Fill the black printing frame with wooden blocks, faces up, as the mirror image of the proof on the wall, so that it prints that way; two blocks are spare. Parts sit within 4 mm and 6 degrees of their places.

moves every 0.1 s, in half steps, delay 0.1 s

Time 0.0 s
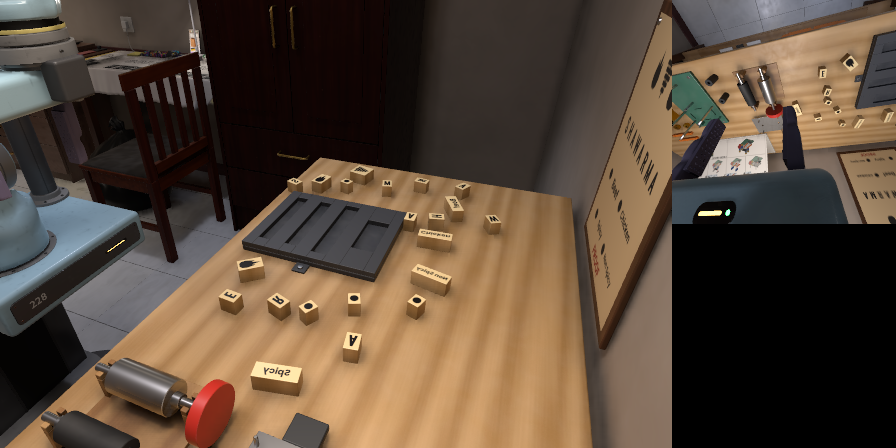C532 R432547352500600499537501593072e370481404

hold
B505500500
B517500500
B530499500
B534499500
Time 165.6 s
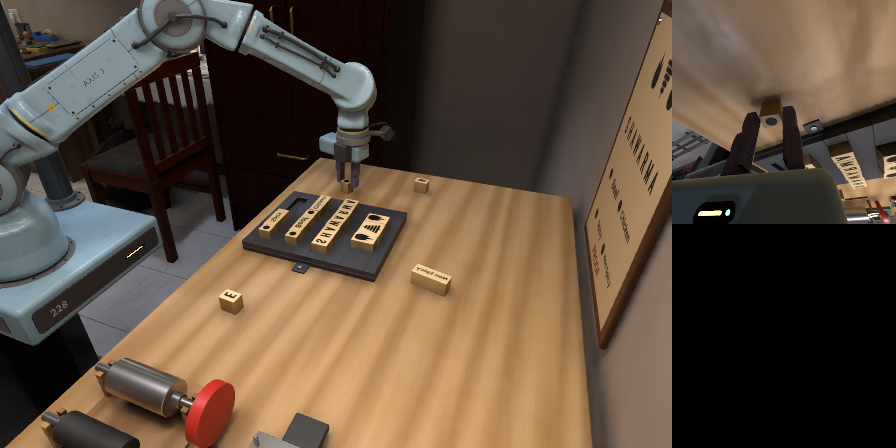C532 R508609459501600500575499434028e434525444

hold
hold
R500498500
R500482500
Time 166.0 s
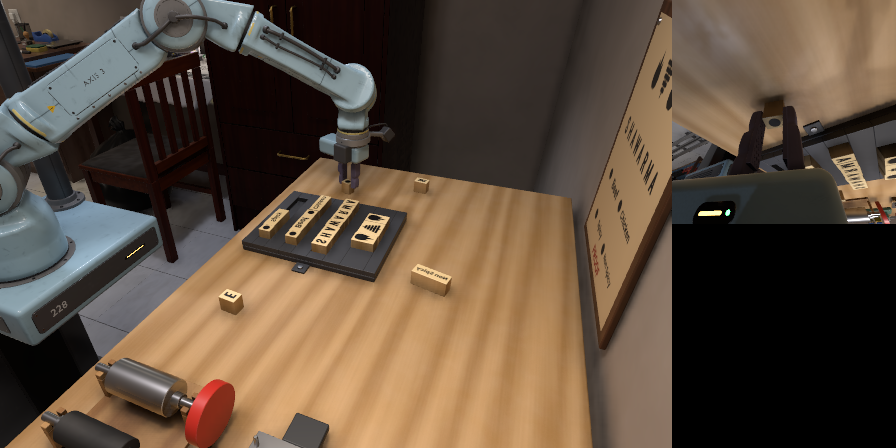C532 R508609458501600500575499434021e434525444

R498462498
R489444489500496498500
R477436474498492496500
R454452453495486494500
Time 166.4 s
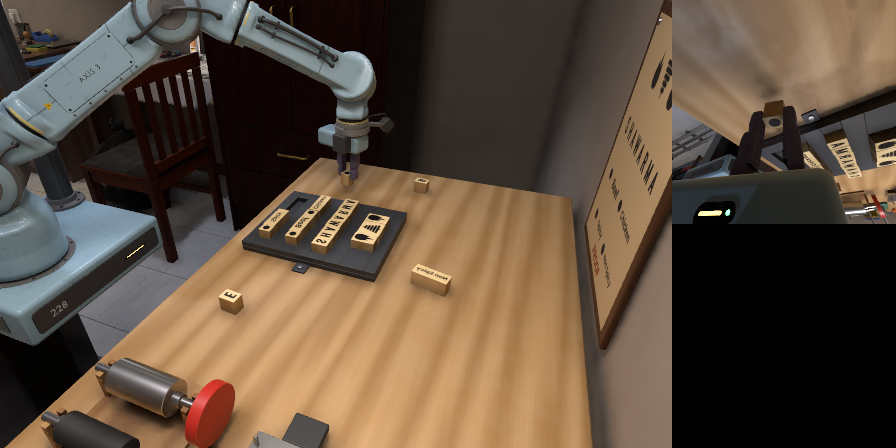C532 R507602458502600500576499435021e431521443

R436478433493480493500
R425496422493478491500
R423502420493476489500
R425506424493476489500
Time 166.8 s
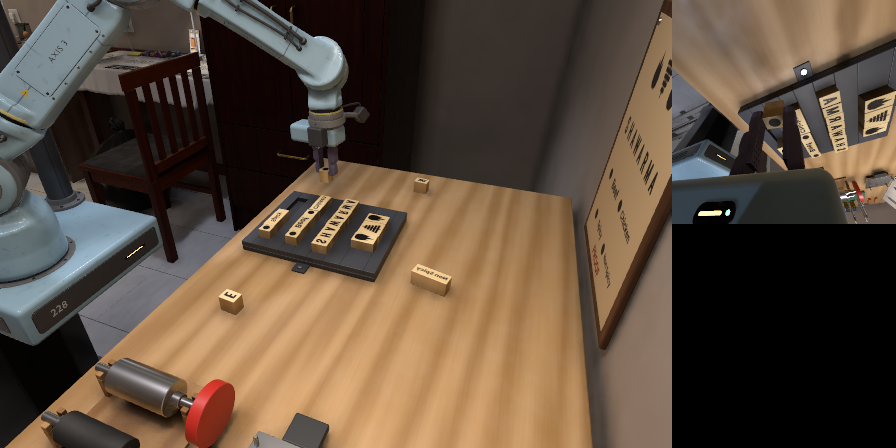C532 R497596447507600497583493444021e419505437

R432510431493478489500
R450510449495484492500
R469506471498490496500
R487504487
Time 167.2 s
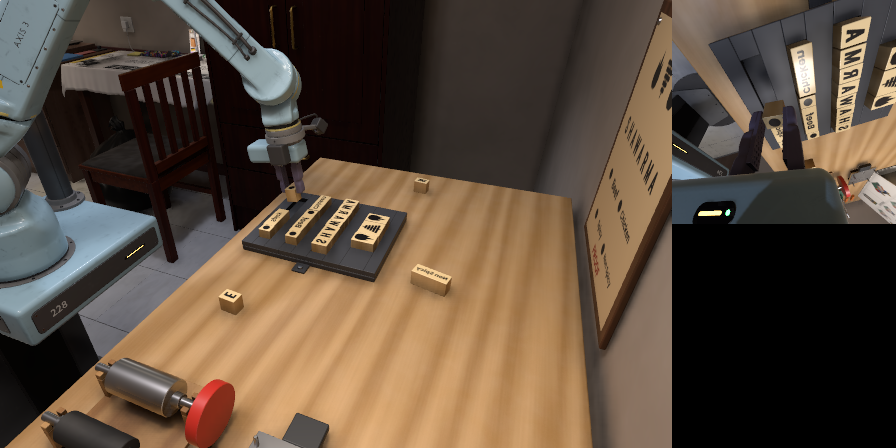C532 R480598430517598494590482460021e409495430

R496500496
R500500500498500500500
hold
R500500500500500500500
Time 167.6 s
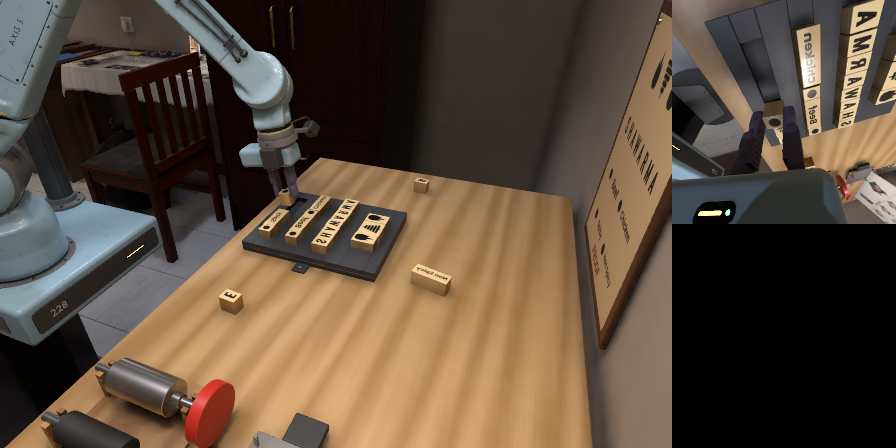C532 R479598428518598493591481462021e408494429

hold
hold
hold
R502508502502500500500
R502514502
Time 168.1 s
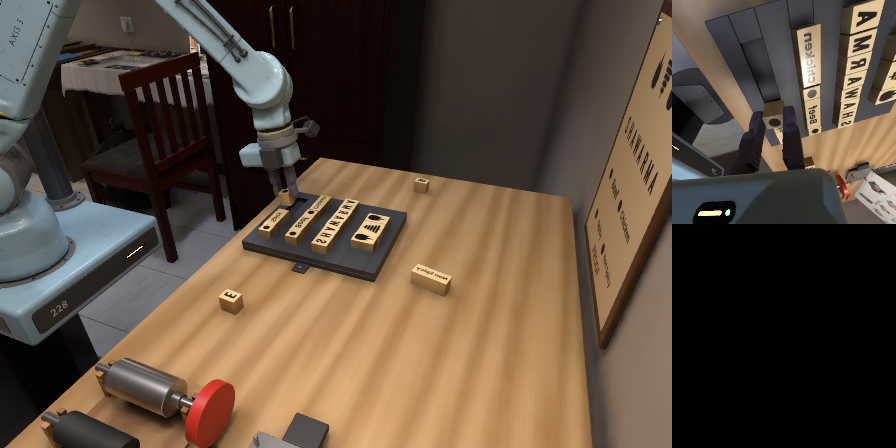C532 R478598428518598493591481462021e408494429

R500518502
R498518502
R496518502500500498500
R496514502
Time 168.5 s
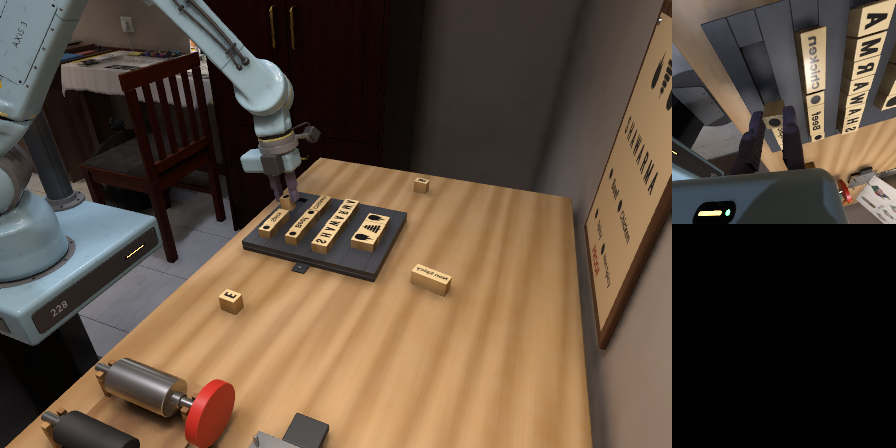C532 R479601429518598494591482462021e410495430

R496510502
R496512500502500502500
R500512498505500511500
R502512496508500521500
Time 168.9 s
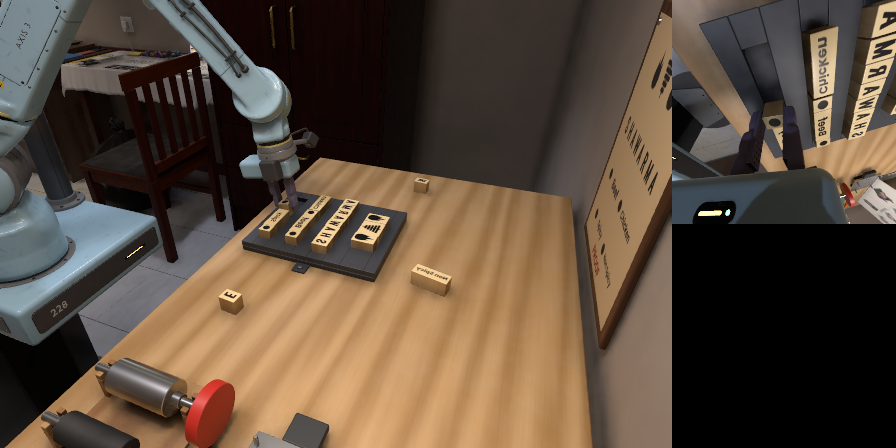C532 R478604429518598495591481462021e411496430

R502512496511500523500e533518468
R502510498508498519500
R502506498505498511500
hold
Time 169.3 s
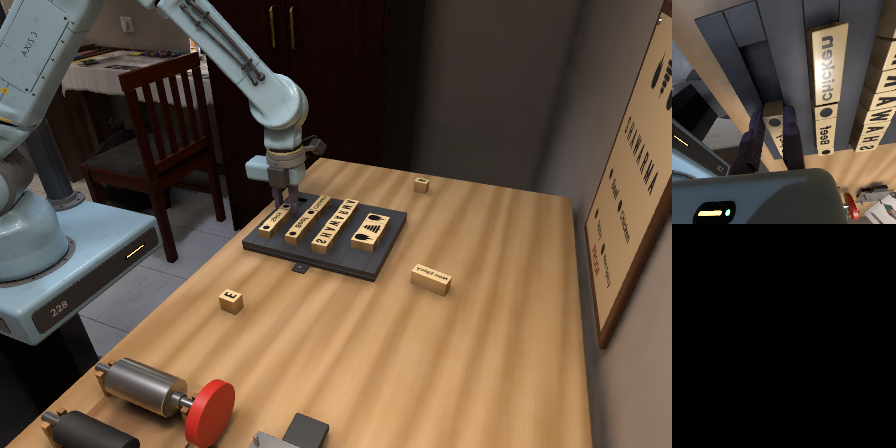C532 R478607428503600501592498462021e417500425

hold
hold
R500502500500502500510
R500502500500502500507
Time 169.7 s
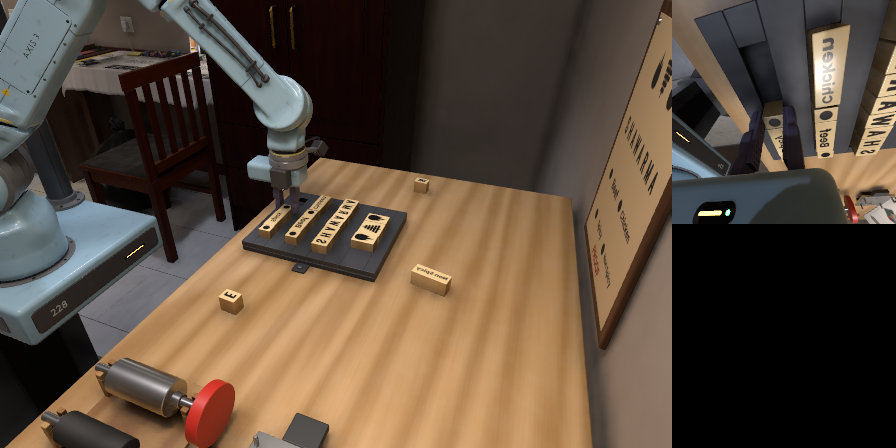C532 R478607428501600502593500462021e417500424

R500500500
hold
R502496500
R504492498
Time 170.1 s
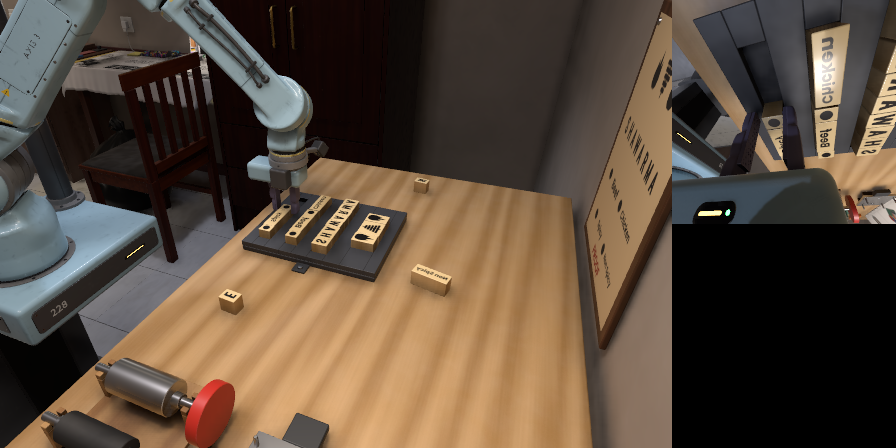C532 R478607428501600502592500461028e417500424

R504482498
R502470498
R506468495498494500500
R514476484496486500500
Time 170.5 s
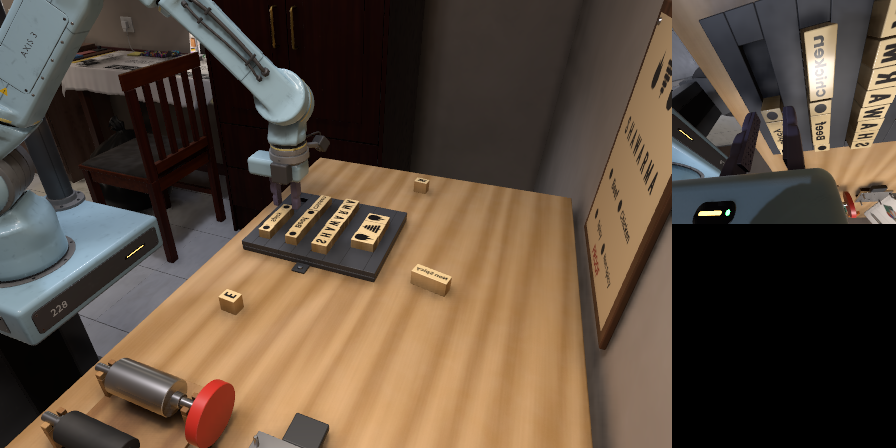C532 R479603428501600502592500461028e416499424

R532488466494472501500
R552496444492456503500
R570500426488444503500
R583500418488438501500
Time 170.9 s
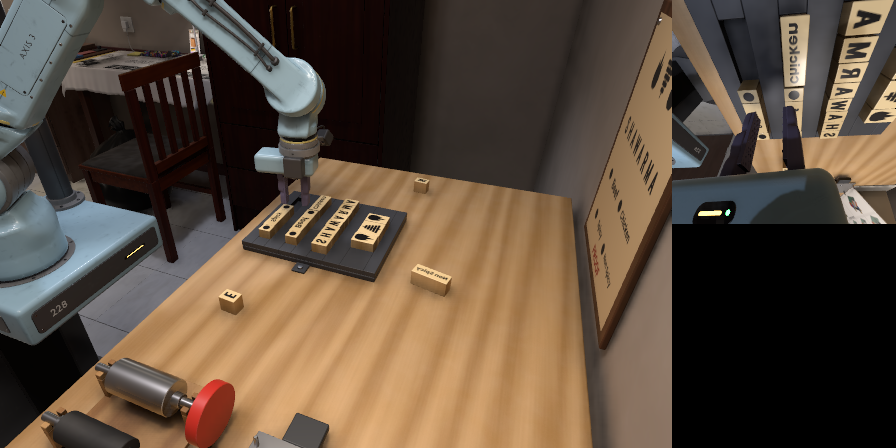C532 R486600421500600498598499481028e419501420

R591500417488434497500
R600500418485434496500
R604502422485434496500
R608506425487432493500
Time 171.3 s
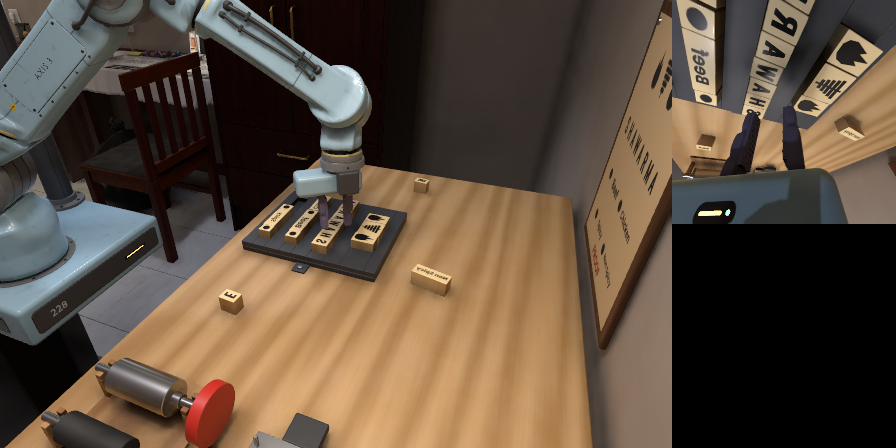C532 R505599403504599489596499529028e430512411

R609510431489436491500
R606514442491440491500
R590516456491450491500
R563514471495464492500
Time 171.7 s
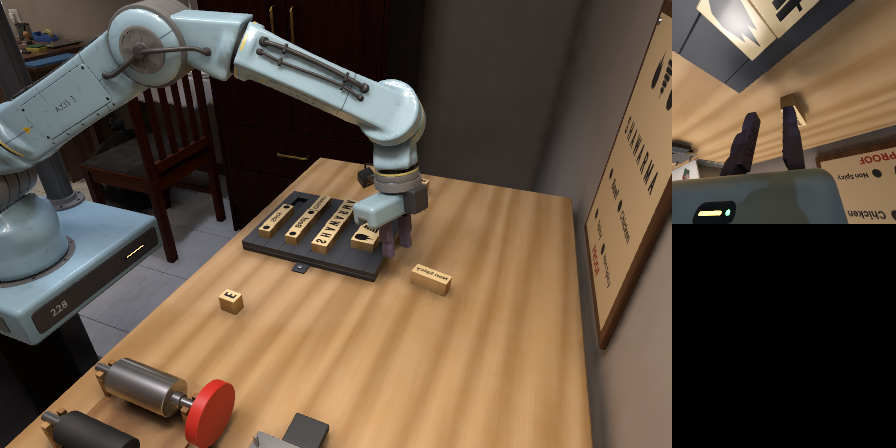C532 R528601388515598485571500570028e442529401

R537506486497478494500
R518504496
hold
hold
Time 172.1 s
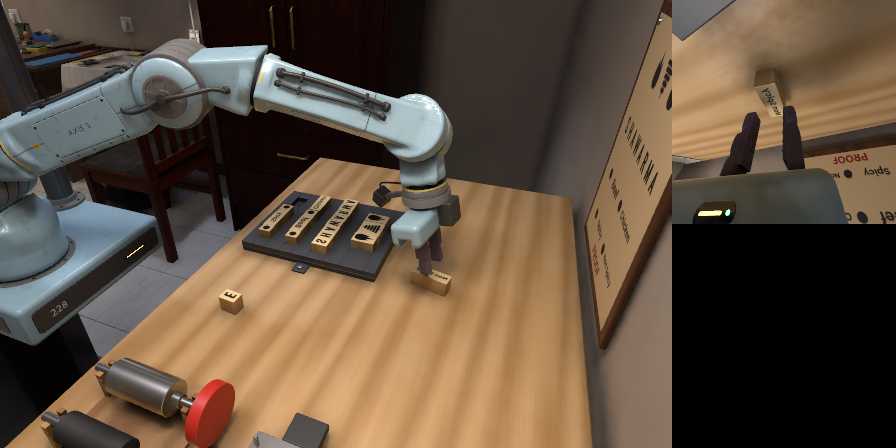C532 R537603383521597485558500582028e446539398

hold
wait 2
R500510500
R500520500
R500526500
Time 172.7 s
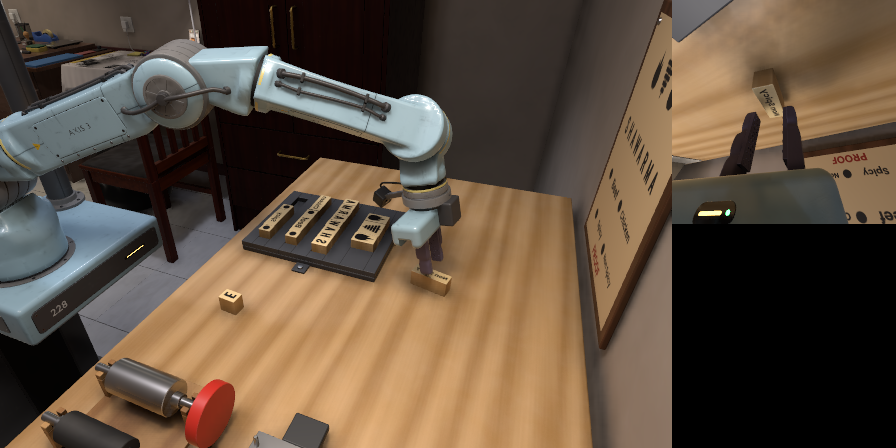C532 R537604384522597485558500582028e446539398

R500524500
R500516500
R500506500498502500485
R500502500
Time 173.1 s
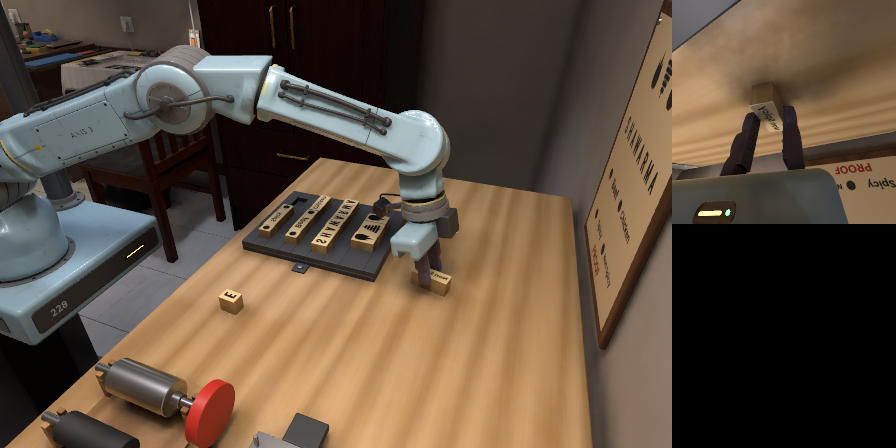C532 R538609384521597485558500582028e447541398

R502500500500500500500
R500500500
R500500500
hold
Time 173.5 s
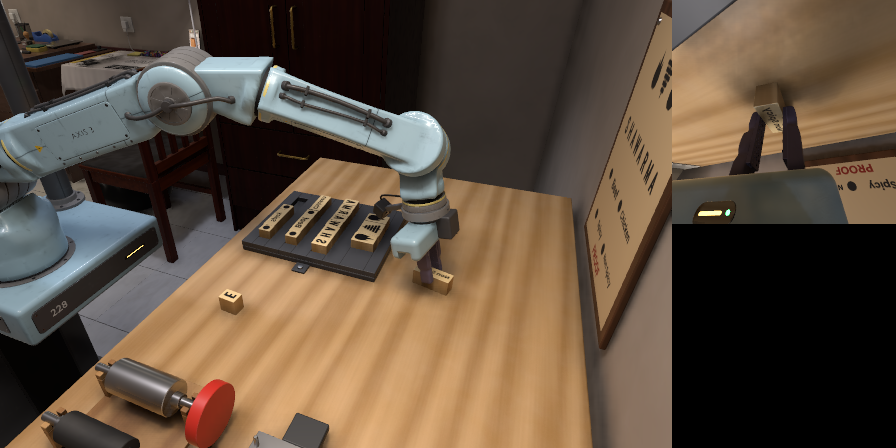C532 R538609384521597485558500581021e447541398

R500498500
R500482500
R498462502500502500500
R487440511500508500500
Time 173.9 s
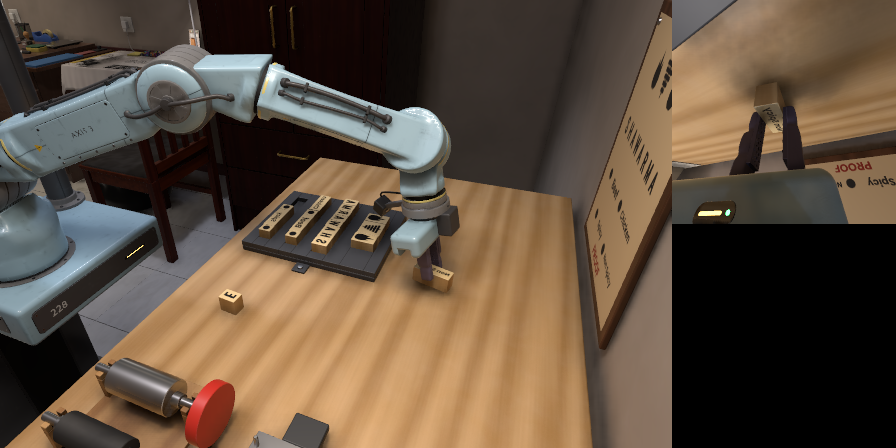C532 R538606384521597485559500581021e447541398

R475432527502518500500
R453448548504534498500
R435478566506546495500
R420492579505556493500e448414556
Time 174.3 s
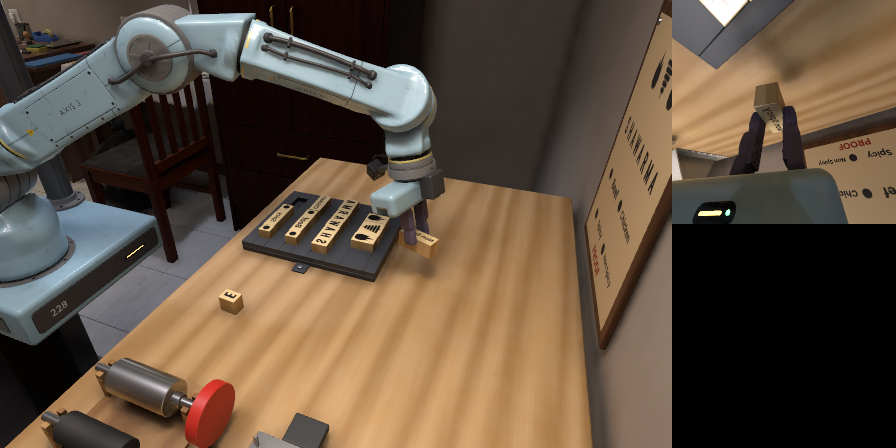C532 R530595391520597483572497569021e442529403

R409496589505564493500
R407498589503566494500
R406498593503568494500
R406500591501568492500
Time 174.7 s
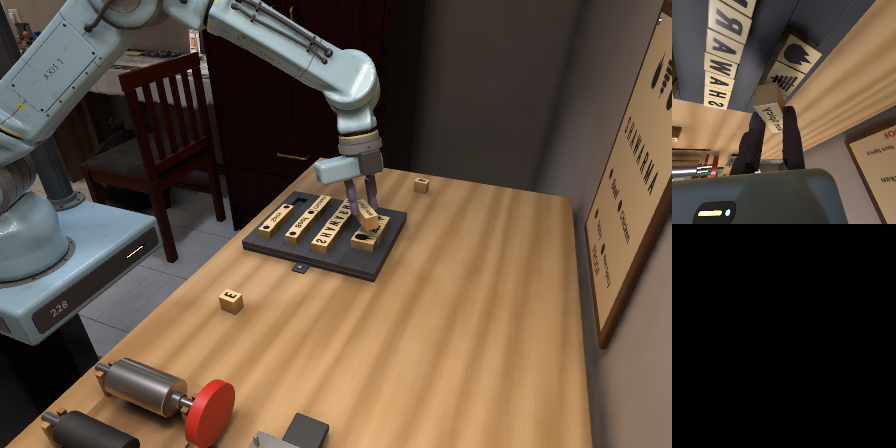C532 R511594410516596478595490529021e430512418

R403504589501566492500
R405512589501564492500
R411516582499562492500
R432514562497546494500
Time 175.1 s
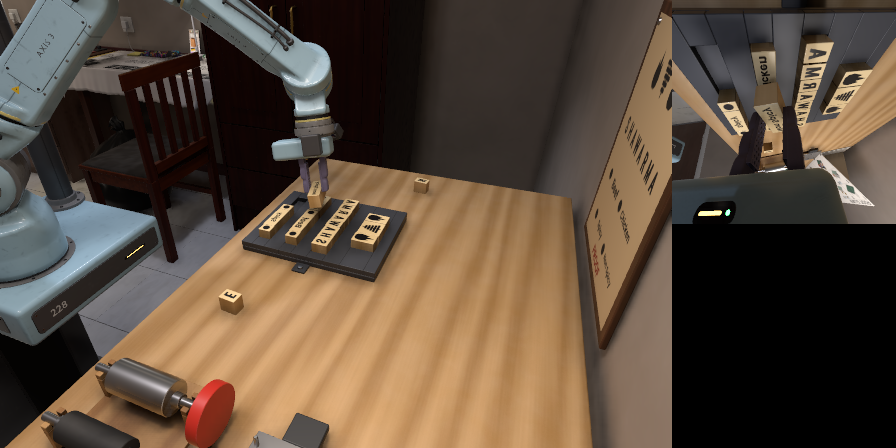C532 R490596429511595472597483481021e418503435

R456510539500530498500
R478506519500516500500
hold
hold
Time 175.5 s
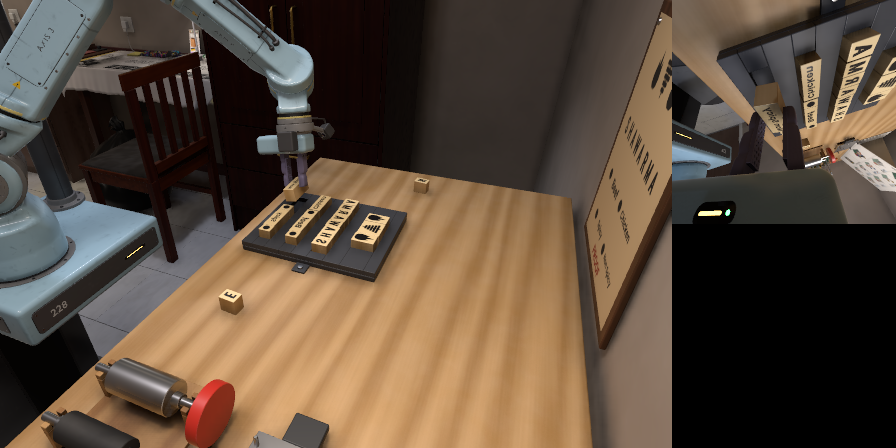C532 R482598437507595469591481462021e412502444

hold
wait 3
R500508502
R500516504
R498520500
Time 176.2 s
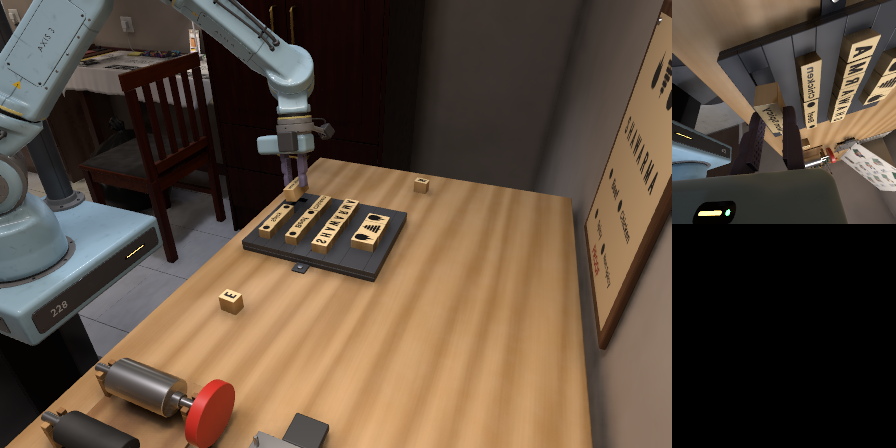C532 R482598437507595470591481463021e412502444

R496518496498500500500
R496516496
R496514500
R496512502
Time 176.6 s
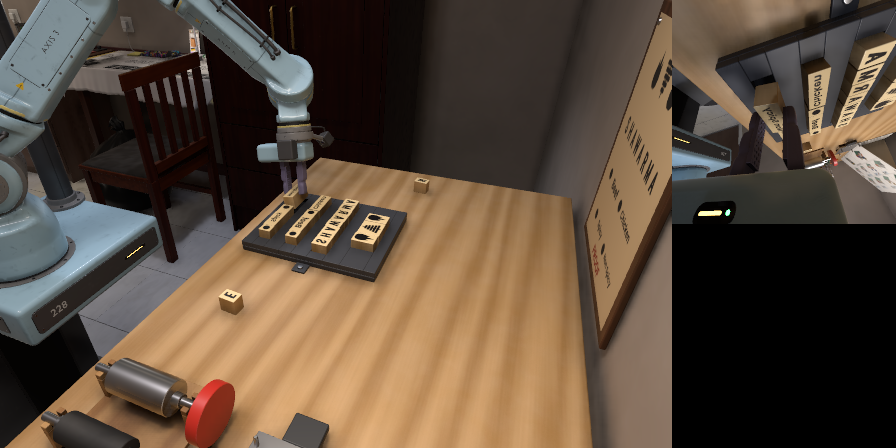C532 R482602437507595469591481463021e414504445

R496510502502500502500
R500512502505500511500
R504512500508500521490
R504514500511500523500
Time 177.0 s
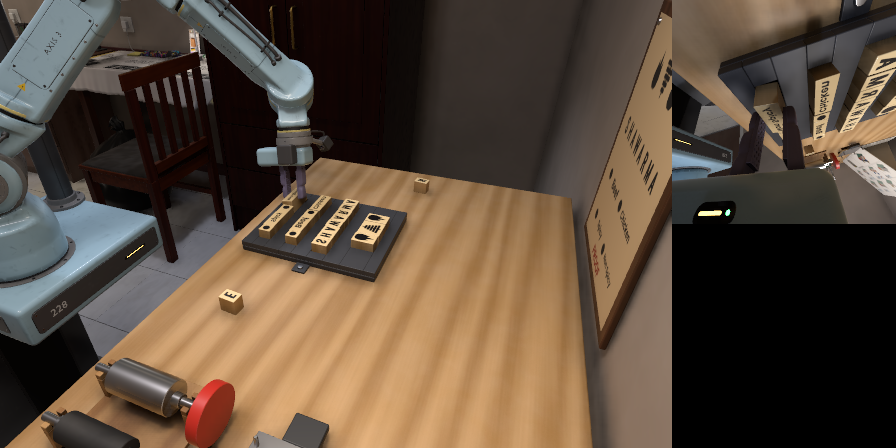C532 R481604437504595470591485462021e415505445

R502510498508500517500
R502504498505500509500
hold
R500502500500500500500
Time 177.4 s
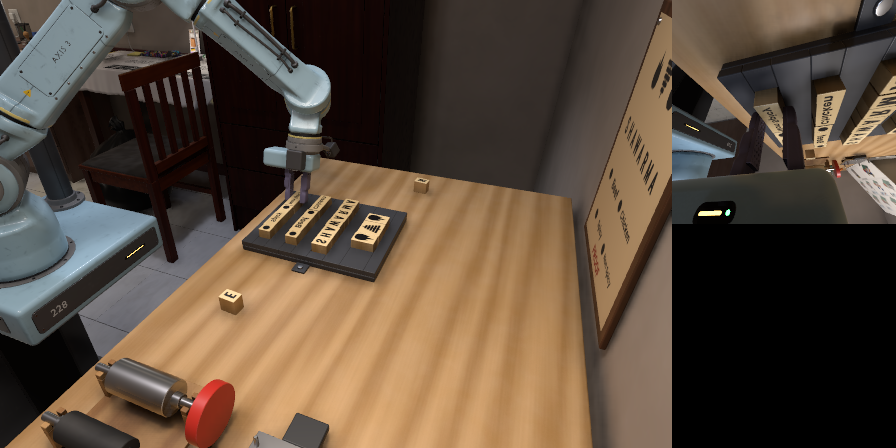C532 R482607437491597476592499462021e421508441

hold
R500502500500500500510
R500502500500500500507
hold
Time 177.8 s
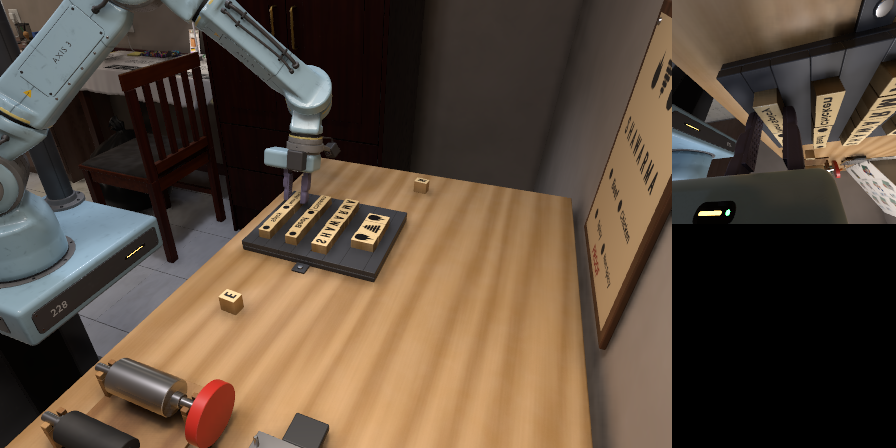C532 R482607437491597476593500462029e421508441

hold
R500498500
R502494500
R504486498
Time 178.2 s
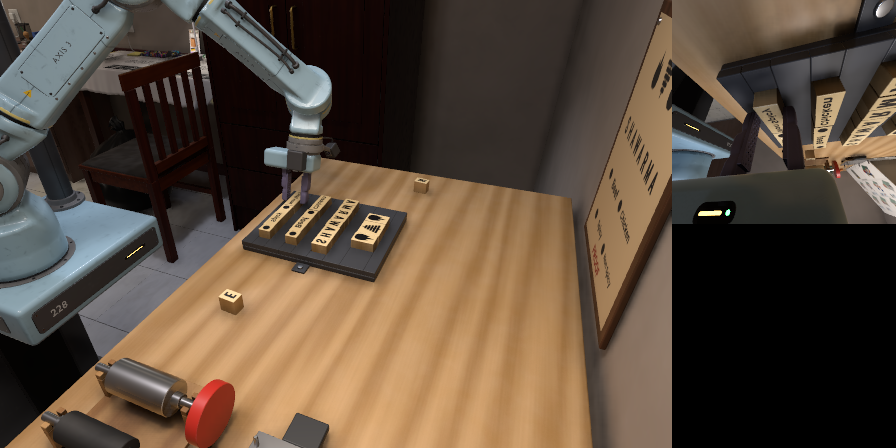C532 R482607437491597476593500462028e421508441

R504474498
R500460500e485482488
R491434507504500498500e468464481
R479412512508500497540
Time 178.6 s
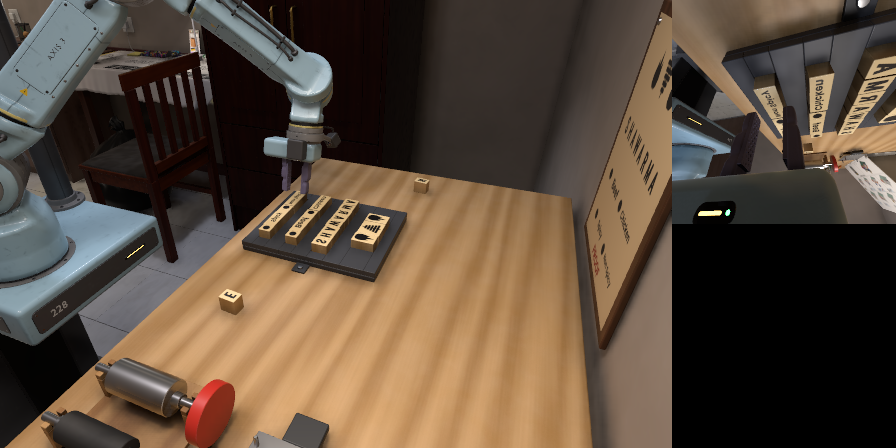C532 R482600437491597476593499462028e419506440

R458410523515498494540
R443428533521498492540
R434458538523498489534
R438486537523500491500
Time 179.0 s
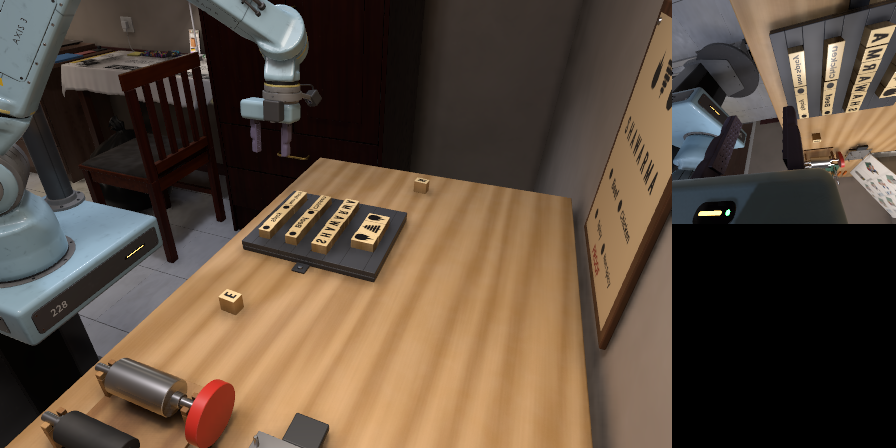C532 R472582442497599489593499463058e406494434

R455498527519500494500
R472498515512500497500
R487500508506500497500
hold
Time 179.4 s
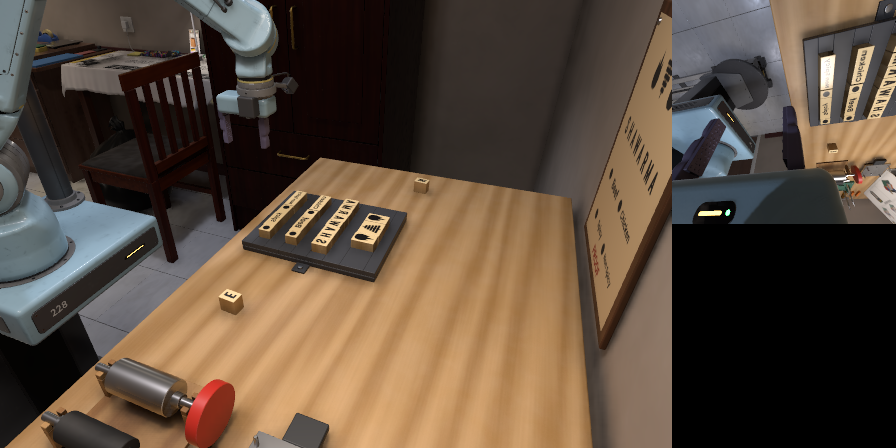C532 R463581447501600500593499463072e396488430

hold
hold
hold
hold
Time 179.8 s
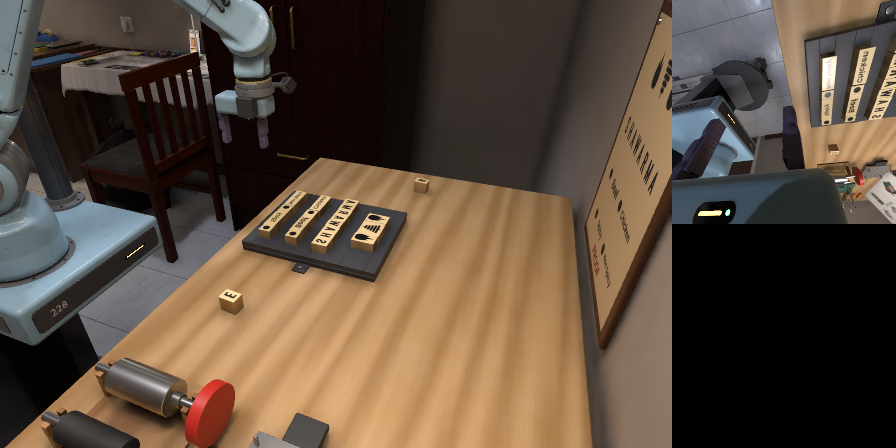C532 R463581447501600501593499463072e395487430

hold
hold
hold
hold
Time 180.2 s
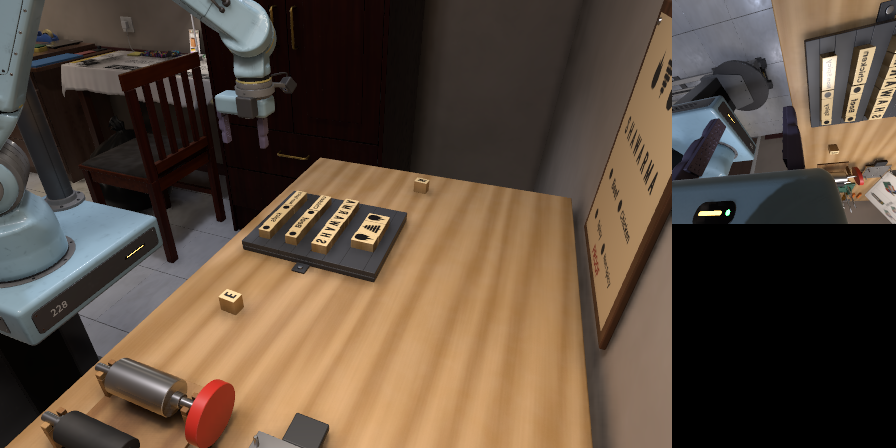C532 R463581447501600501593499463072e395487430

done
